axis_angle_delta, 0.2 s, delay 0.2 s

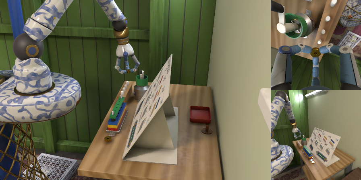R 375 364 115, 16 -3 -99, -95 26 -16, 23, tips 0 -21 132, 16 9 132, -16 9 132. Base. Camera 647 -1020 669, -15 89 -42, 99 17 0

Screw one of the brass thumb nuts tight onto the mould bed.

position: -0.4 -10.2 1.4; rotation: -0.13 0.04 0.99 21.6; gripper: 0.8; thumb: 0.0 0.3 -0.2; index: -0.6 -0.4 -0.4; middle: 0.6 -0.3 -0.3
base: 0.0 0.0 0.0
